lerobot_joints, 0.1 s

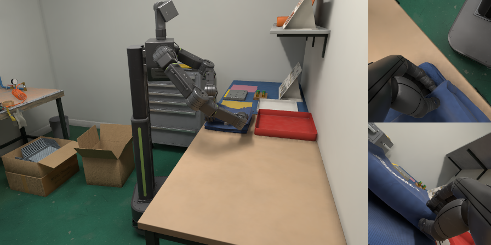R joints 39 40 -68 60 -18 50 61, 531 -150 862, 22 60 -77, 26 72 64, 6, tips 14 33 103, 17 52 105, 4 51 105, -11 49 103, -24 48 92. L joints 66 -4 -107 86 65 -78 -13, 342 -75 863, 22 61 -76, 26 72 65, 4, tips 12 -32 104, 18 -49 105, 3 -49 105, -11 -46 103, -24 -46 92. Torso joints 824. Base. Camera 139 -1720 1496, 2 93 -37, 100 -3 -2
{"right_j1.pos": 38.9, "right_j2.pos": 40.1, "right_j3.pos": -68.4, "right_j4.pos": 59.7, "right_j5.pos": -18.5, "right_j6.pos": 49.6, "right_j7.pos": 61.2, "right_grip.pos": 8, "right_thumb_x.pos": 13.9, "right_thumb_y.pos": 32.8, "right_thumb_z.pos": 102.8, "right_index_x.pos": 17.3, "right_index_y.pos": 51.7, "right_index_z.pos": 105.3, "right_middle_x.pos": 3.9, "right_middle_y.pos": 51.2, "right_middle_z.pos": 104.5, "right_ring_x.pos": -10.9, "right_ring_y.pos": 48.6, "right_ring_z.pos": 102.9, "right_little_x.pos": -23.5, "right_little_y.pos": 47.9, "right_little_z.pos": 92.0, "left_j1.pos": 65.6, "left_j2.pos": -3.6, "left_j3.pos": -106.9, "left_j4.pos": 86.2, "left_j5.pos": 64.7, "left_j6.pos": -77.8, "left_j7.pos": -12.9, "left_grip.pos": 6, "left_thumb_x.pos": 11.9, "left_thumb_y.pos": -32.1, "left_thumb_z.pos": 103.6, "left_index_x.pos": 17.8, "left_index_y.pos": -49.0, "left_index_z.pos": 105.2, "left_middle_x.pos": 3.2, "left_middle_y.pos": -49.4, "left_middle_z.pos": 104.8, "left_ring_x.pos": -10.6, "left_ring_y.pos": -46.0, "left_ring_z.pos": 102.6, "left_little_x.pos": -23.6, "left_little_y.pos": -45.7, "left_little_z.pos": 91.9, "t1.pos": 824.3, "forward.pos": 0.0, "left.pos": 0.0, "turn_left.pos": 0.0}

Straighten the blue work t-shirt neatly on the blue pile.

{"right_j1.pos": 39.0, "right_j2.pos": 40.3, "right_j3.pos": -68.3, "right_j4.pos": 59.6, "right_j5.pos": -18.4, "right_j6.pos": 49.9, "right_j7.pos": 61.2, "right_grip.pos": 0, "right_thumb_x.pos": 14.0, "right_thumb_y.pos": 41.9, "right_thumb_z.pos": 99.5, "right_index_x.pos": 17.0, "right_index_y.pos": 44.1, "right_index_z.pos": 103.0, "right_middle_x.pos": 4.0, "right_middle_y.pos": 48.5, "right_middle_z.pos": 103.5, "right_ring_x.pos": -10.6, "right_ring_y.pos": 46.1, "right_ring_z.pos": 102.0, "right_little_x.pos": -23.4, "right_little_y.pos": 47.9, "right_little_z.pos": 92.0, "left_j1.pos": 64.6, "left_j2.pos": -3.8, "left_j3.pos": -105.8, "left_j4.pos": 85.7, "left_j5.pos": 63.8, "left_j6.pos": -78.6, "left_j7.pos": -13.4, "left_grip.pos": 0, "left_thumb_x.pos": 13.9, "left_thumb_y.pos": -43.9, "left_thumb_z.pos": 99.2, "left_index_x.pos": 17.3, "left_index_y.pos": -41.3, "left_index_z.pos": 102.3, "left_middle_x.pos": 3.4, "left_middle_y.pos": -46.4, "left_middle_z.pos": 103.6, "left_ring_x.pos": -10.9, "left_ring_y.pos": -44.8, "left_ring_z.pos": 102.6, "left_little_x.pos": -23.5, "left_little_y.pos": -46.5, "left_little_z.pos": 91.9, "t1.pos": 824.9, "forward.pos": 0.0, "left.pos": 0.0, "turn_left.pos": 0.0}
